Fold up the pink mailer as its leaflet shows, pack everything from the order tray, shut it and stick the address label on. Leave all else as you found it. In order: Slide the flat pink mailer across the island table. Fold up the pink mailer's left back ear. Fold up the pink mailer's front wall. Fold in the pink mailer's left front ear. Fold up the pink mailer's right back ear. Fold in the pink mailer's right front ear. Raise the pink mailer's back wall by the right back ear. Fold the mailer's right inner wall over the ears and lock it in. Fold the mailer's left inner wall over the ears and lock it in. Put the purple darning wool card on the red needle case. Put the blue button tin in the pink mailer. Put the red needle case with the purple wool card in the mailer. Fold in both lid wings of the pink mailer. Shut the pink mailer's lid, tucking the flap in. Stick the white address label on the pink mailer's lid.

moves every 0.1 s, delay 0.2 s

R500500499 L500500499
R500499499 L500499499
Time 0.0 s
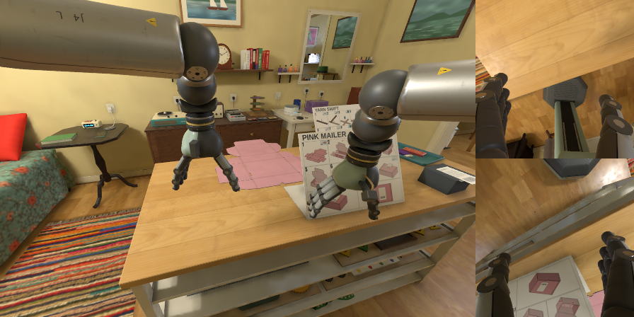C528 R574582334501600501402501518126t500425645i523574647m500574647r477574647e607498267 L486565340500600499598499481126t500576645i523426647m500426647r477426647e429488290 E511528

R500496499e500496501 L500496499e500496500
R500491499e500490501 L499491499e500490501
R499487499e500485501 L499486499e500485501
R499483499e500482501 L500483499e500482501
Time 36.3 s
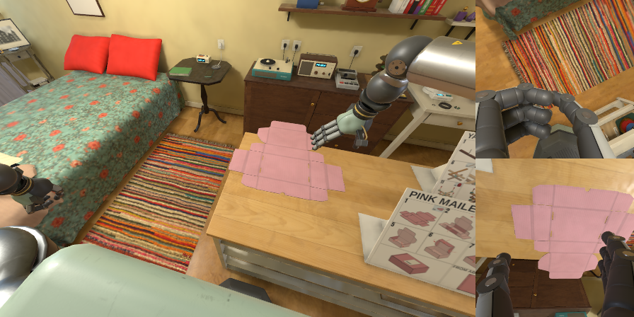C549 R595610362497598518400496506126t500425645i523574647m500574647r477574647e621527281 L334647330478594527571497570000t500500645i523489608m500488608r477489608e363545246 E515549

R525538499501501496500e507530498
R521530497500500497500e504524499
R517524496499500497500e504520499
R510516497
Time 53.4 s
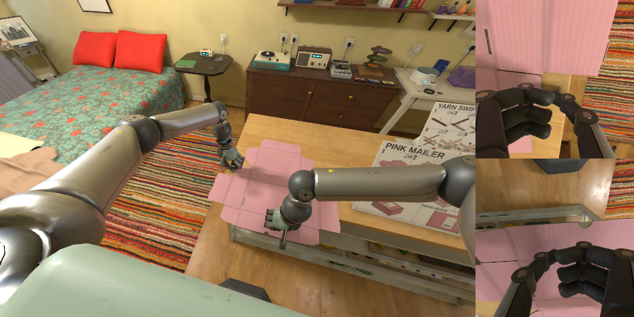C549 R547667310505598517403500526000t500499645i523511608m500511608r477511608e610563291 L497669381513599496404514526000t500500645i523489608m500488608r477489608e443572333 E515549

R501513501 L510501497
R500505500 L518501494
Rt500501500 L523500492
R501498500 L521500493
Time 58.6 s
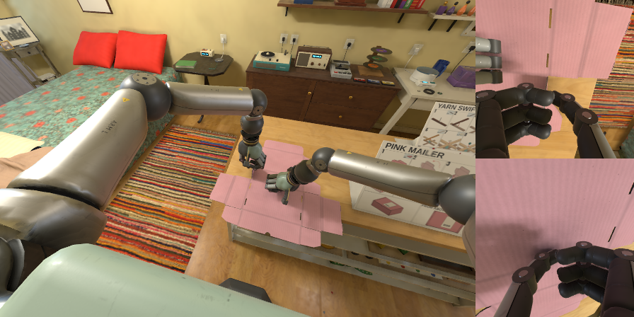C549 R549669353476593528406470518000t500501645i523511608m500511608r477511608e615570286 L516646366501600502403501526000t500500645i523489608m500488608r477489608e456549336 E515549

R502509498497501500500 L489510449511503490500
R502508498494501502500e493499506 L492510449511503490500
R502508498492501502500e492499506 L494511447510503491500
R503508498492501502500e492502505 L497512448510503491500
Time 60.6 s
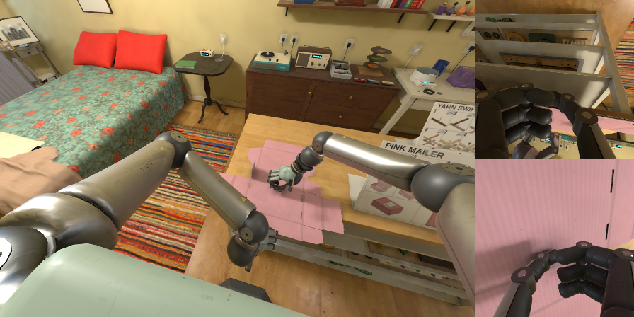C549 R550669355462592501412463530000t500500645i523511608m500511608r477511608e605570293 L528667306532583546408515537000t500499645i523489608m500488608r477489608e463582329 E515549

L510483528498503497500
L510487527497503497500
L511492528497503496500t500501500
Rt500485506 L512498529497503496500e475484503
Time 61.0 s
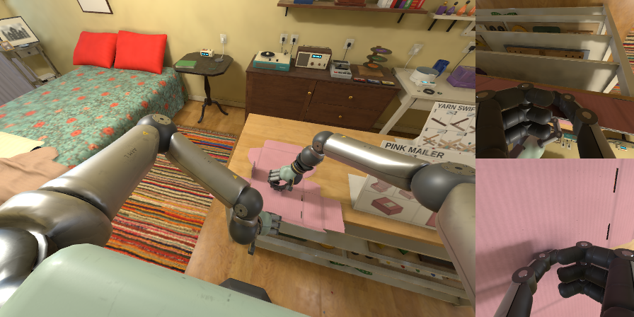C549 R550669354462592501412463531000t500501644i523511608m500511608r477511608e605570293 L531659316536583543410519539000t500500645i523489608m500488608r477489608e455572333 E515549

L511503530497503496500e480489500
Rt500485506 L510508529498502496500e483495500
L507512525
L505512519499501499500
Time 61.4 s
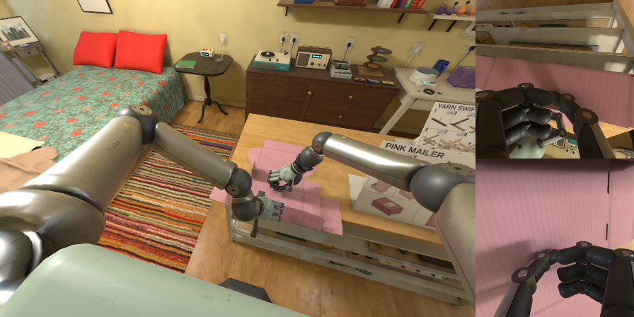C549 R550670354462592500412463530000t500500645i523511608m500511608r477511608e605570293 L536660328542582538413526542000t500499644i523489608m500488608r477489608e443566335 E515549

L503509511t500503502
L502505507t500504503
hold
Rt500487506 Lt500507504
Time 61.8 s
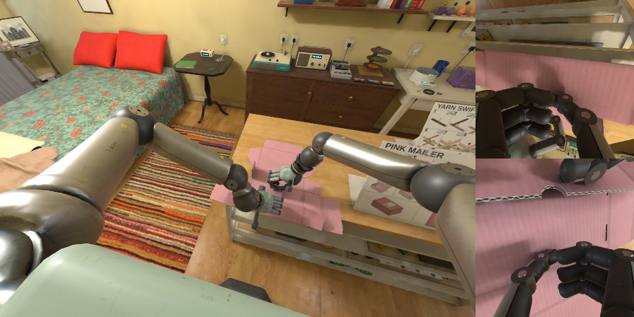C549 R550670354462592501412463530000t500499645i523511608m500511608r477511608e606571293 L537662332543582536414527542000t500495642i523489608m500488608r477489608e443567335 E515549

Lt500508505
hold
L501502502t500509506
Rt500487505 L496493494t500510506
L490482484499499501500t500511506
Rt500487505 L485476482496498504500t500511505e501483503
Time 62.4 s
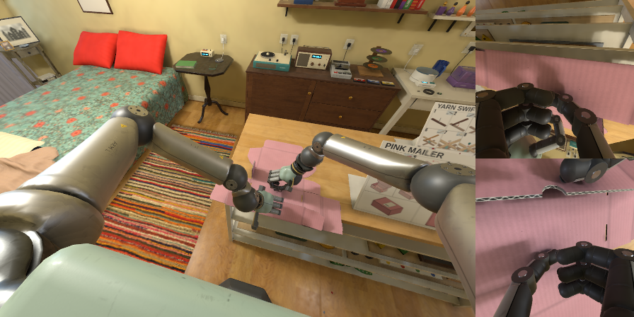C549 R550670354462592501412463530000t500500645i523511608m500511608r477511608e605571293 L537661332544582537414527542000t500496643i523489608m500488608r477489608e442567335 E515549

L482475486493497507500e506478503
L478478491491497509500t500505502e502475503
Rt500488506 L473483494489497510500t500502501
L464489494486498507500
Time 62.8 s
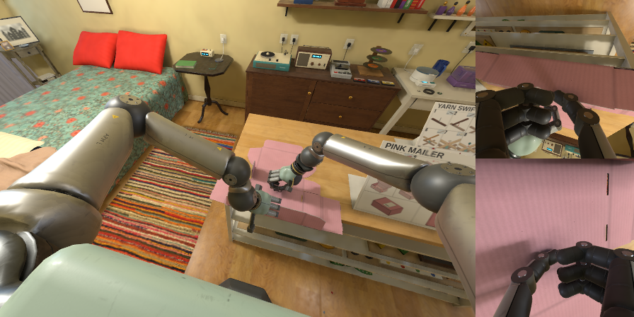C549 R550670354462592500412463530000t500500645i523511608m500511608r477511608e605570293 L530651325537587531411524538000t500506648i523489608m500488608r477489608e442560335 E515549

L457496494485500503500t500494497
L453500494484501501500t500493497
L453502494484501500500
L453503493484501500500t500496498e445498477
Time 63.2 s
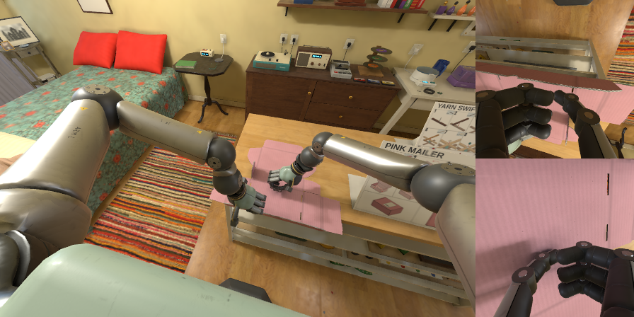C549 R550670354462592500412463531000t500501645i523511608m500511608r477511608e605570293 L514648322529595513408524532000t500505648i523489608m500488608r477489608e430554334 E515549

Rt500487505 L457505494485500500500e456497478
L474516498491500500500
L493528502
L502533504
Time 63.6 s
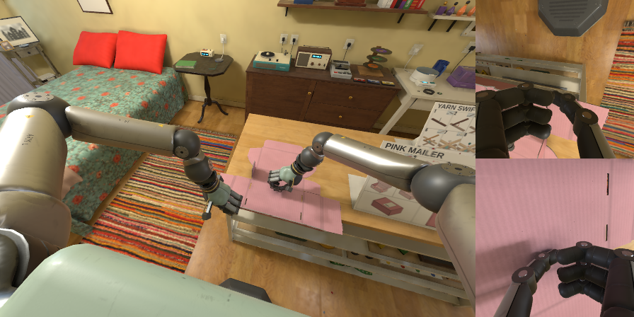C549 R550670354462592501412463531000t500500645i523511608m500511608r477511608e606570293 L495649319530595492409531527000t500500645i523489608m500488608r477489608e406553324 E515549

L503530506
L502512518
Rt500488505 L503494532e507491505
L511488539e517489510
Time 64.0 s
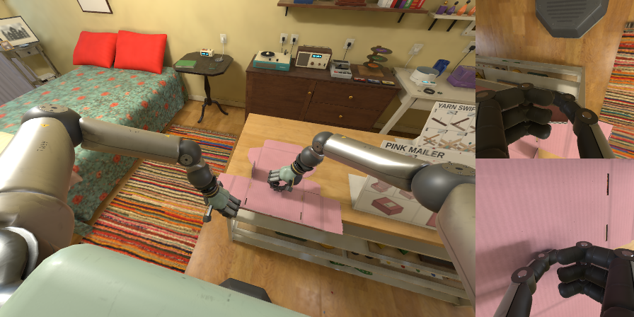C549 R550670354462592500412463530000t500500645i523511608m500511608r477511608e605570292 L495661322530595491409531527000t500500645i523489608m500488608r477489608e407559324 E515549

L520491536e525494513
L529494528e530497514
L533495515
L534495500
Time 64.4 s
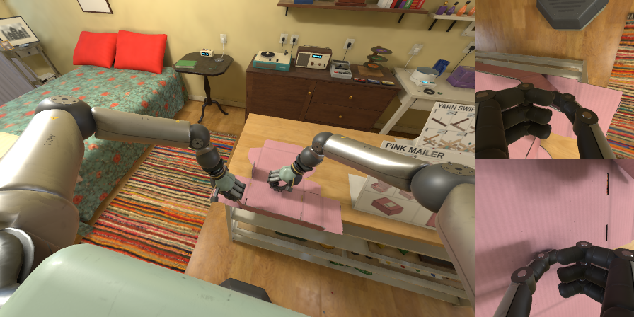C549 R550670354462592500412464531000t500500645i523511608m500511608r477511608e605570293 L501657338530595491409531527000t500500645i523489608m500488608r477489608e413557328 E515549

L532495488
Rt500489505 L526498479
L520501475
L514504474
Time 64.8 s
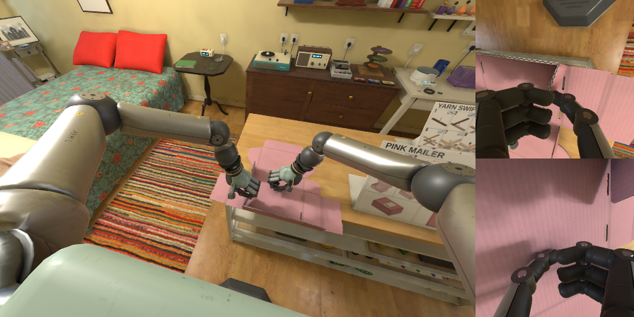C549 R550670354462592500412464531000t500500644i523511608m500511608r477511608e605570292 L515655337530595491409531527000t500501645i523489608m500488608r477489608e426557332 E515549

L510506475t500498499e510503502
L506507480
L503507484
L501505491
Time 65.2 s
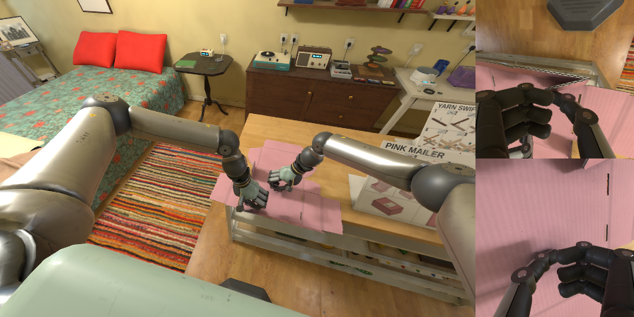C549 R550670354462592500412464531000t500500644i523511608m500511608r477511608e605570292 L521657326530595491409531527000t500500645i523489608m500488608r477489608e431559334 E515549

L500501496
L500492497
L499484495
L499480493
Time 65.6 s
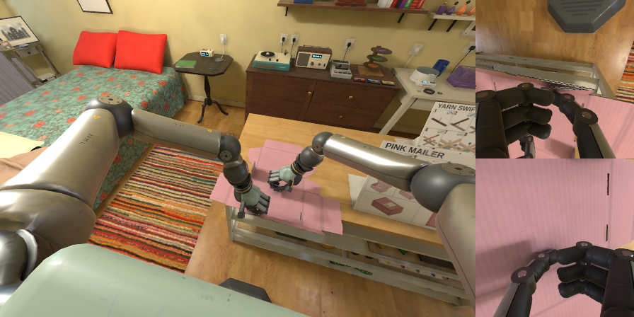C549 R550670354462592500412463530000t500500644i523511608m500511608r477511608e605570292 L522657323530595491409531527000t500499645i523489608m500488608r477489608e432560334 E515549

L499482493
Rt500490505 L500489496t500501500
L500497498
hold
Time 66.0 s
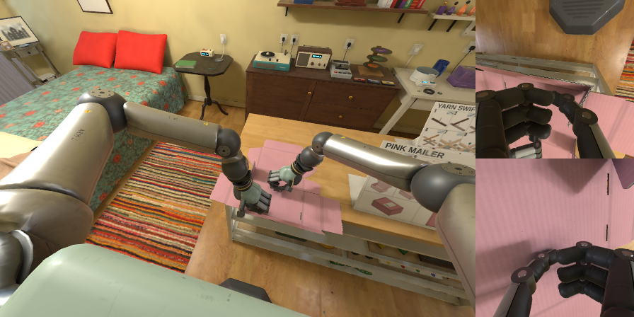C549 R550670354462592500412463530000t500500644i523511608m500511608r477511608e605570293 L521649321530595491409531527000t500499645i523489608m500488608r477489608e431556334 E515549

hold
hold
hold
Rt500489506
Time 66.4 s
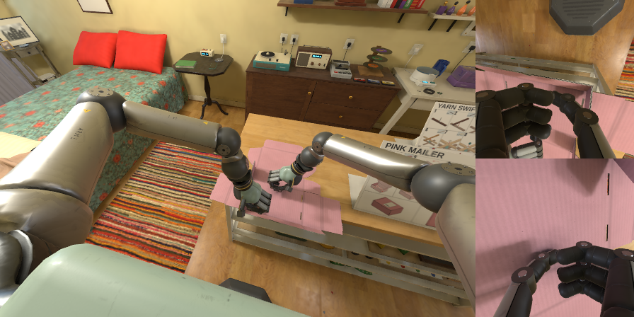C549 R550670354462592500412464531000t500501644i523511608m500511608r477511608e605570293 L521649320530595491409531527000t500500645i523489608m500488608r477489608e431555334 E515549

R501503496
R507489494
R517474492499500498500
R529473493501500496500t500498500
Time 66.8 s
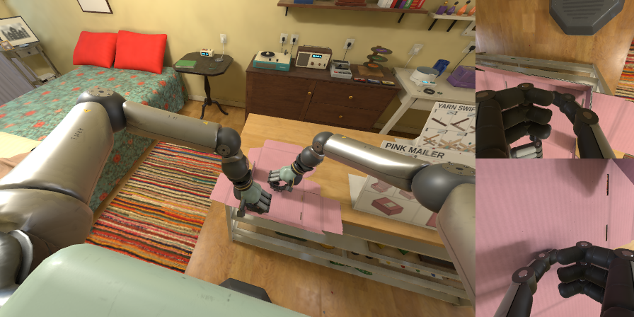C549 R550669353462592500412464530000t500499646i523511608m500511608r477511608e606570292 L521649320530595491409531527000t500500645i523489608m500488608r477489608e431555334 E515549

R540485494501499493500t500506496 L502501500500500501500
R545494495501499491500t500508496 L512503507499500507500
R546496496502499491500e515485491 L522505515497500513500
R549498495502499491500t500504498e514484492 L524509516497500513500
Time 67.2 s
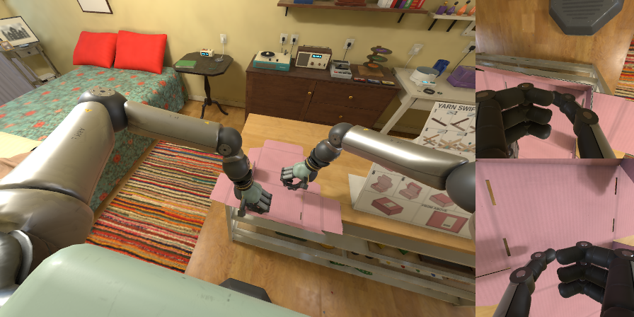C549 R565660351469595501409470530000t500495647i523511608m500511608r477511608e614563289 L522649321528596491408529527000t500500645i523489608m500488608r477489608e432555334 E515549

R549498495501500491500e512488491 L520516514498500511500
R545501497501500492500 L511526510499500506500
R544506500501500493500 L506534508
R543512504501500496500 L503534507e511517497
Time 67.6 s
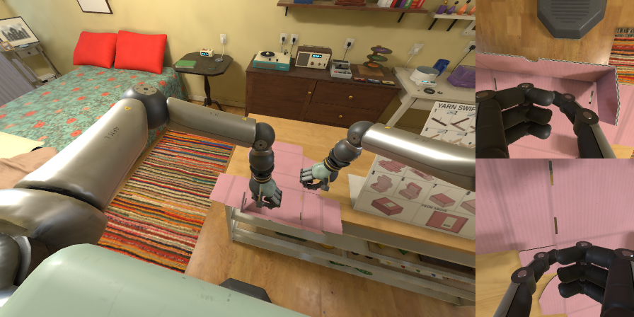C549 R585659349482598503406482529000t500499645i523511608m500511608r477511608e620557284 L531655327511598486405514526000t500500645i523489608m500488608r477489608e453554336 E515549

R538518507 L503529504e509514497
R524521505 L501523502e507512498
R507519502 L500517500
R491512502 L499509499t500500501
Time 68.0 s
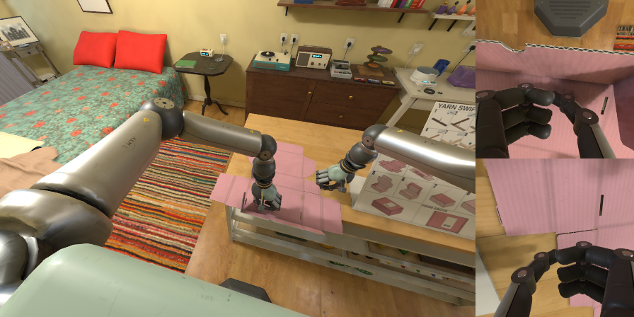C549 R604665351487599504405486528000t500500645i523511608m500511608r477511608e622559283 L533668330510598486404514526000t500500645i523489608m500488608r477489608e460562335 E515549

R481504505 L499504499
R477501506 Lt500501501
R478500505 L500499500
R486500503 L503487502t500502501
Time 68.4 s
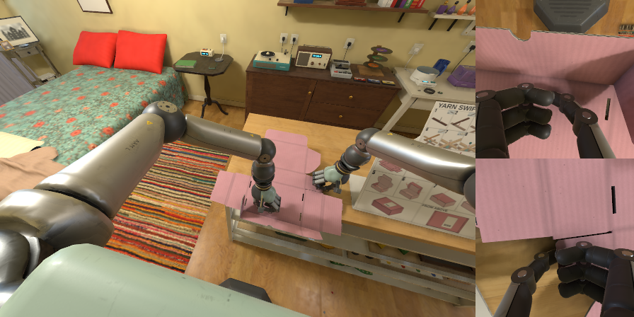C549 R600669353487599504405486528000t500500645i523511608m500511608r477511608e619562285 L533671330510598486404514526000t500499644i523489608m500488608r477489608e461564334 E515549

L508476507502500499500
L512480517508501494500
Rt500501500 L515491526515501488500
L516497532518501486500
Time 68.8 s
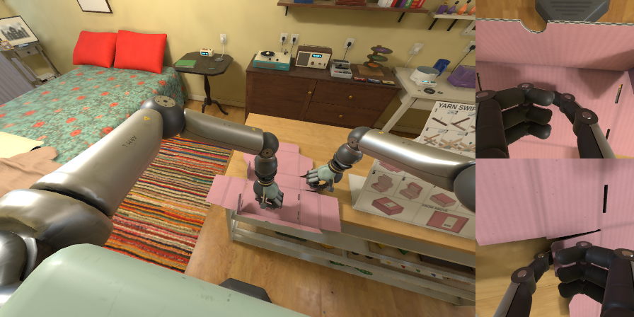C549 R595669354487599504405486528000t500499645i523511608m500511608r477511608e616563287 L536664333512599489405515527000t500500645i523489608m500488608r477489608e461561334 E515549

L516501531518501486500
L512511523512501490500e493509499
R499499499500500499500 L508520514506500495500
R496492501498500493500 L504521506
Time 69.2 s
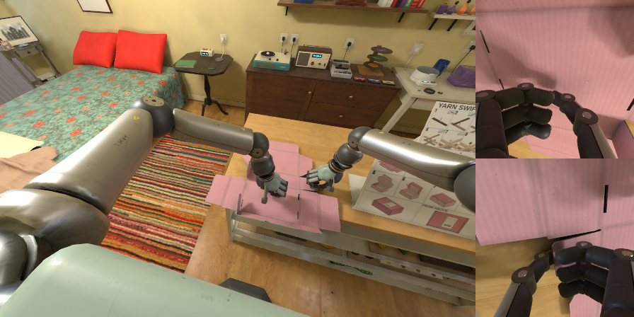C549 R595669355487599504405486528000t500500645i523511608m500511608r477511608e616563287 L543664347531594513409526533000t500500645i523489608m500488608r477489608e455561335 E515549

R492484503496500487500 L501518501
R487480504497500490500t500501499 L498512499t500501501
R485482504 L499509498
R483485505 Lt500506504
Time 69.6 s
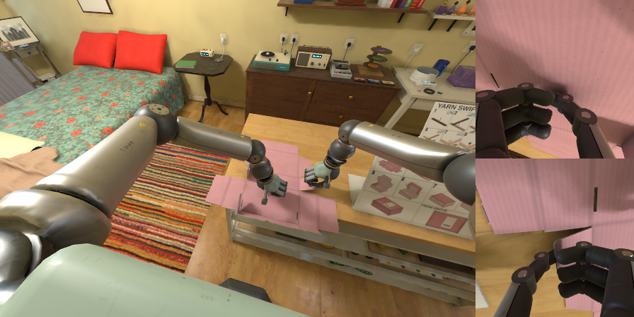C549 R593664356498600501404498528000t500500645i523511608m500511608r477511608e612560291 L545670350534593516410527534000t500495642i523489608m500488608r477489608e456566335 E515549

R480488506
R475493507 Lt500508505
R474498507t500502499e481497511 Lt500509505
R476504506 Lt500510506
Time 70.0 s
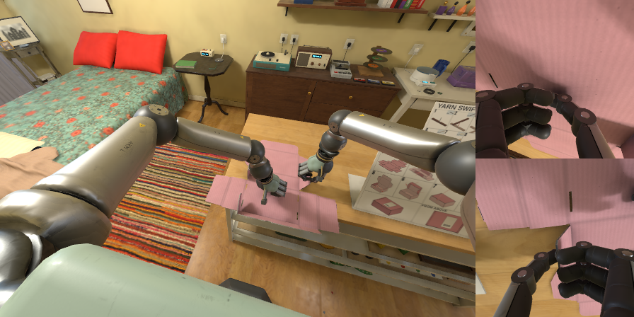C549 R584658359500600500404500528000t500500645i523511608m500511608r477511608e606556295 L545671351534593516410527534000t500494641i523489608m500488608r477489608e455566335 E515549

R478508506 Lt500511506
R481512505t500501500 Lt500512507
R484513504 Lt500513507
R488514503 Lt500513507
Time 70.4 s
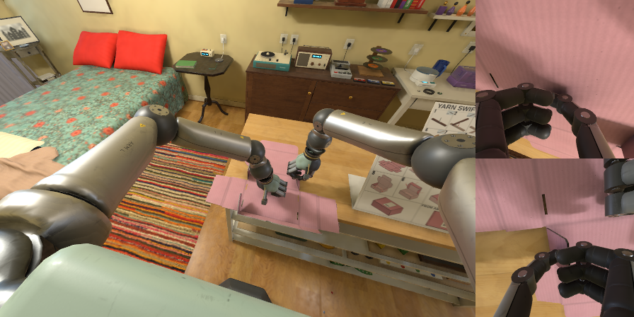C549 R575660361500600500404500528000t500501644i523511608m500511608r477511608e599557298 L545671351534593516410527534000t500495641i523489608m500488608r477489608e456566335 E515549

R491514502 Lt500514508
R493513501 Lt500515508
R496511501 Lt500516508
Lt500517508
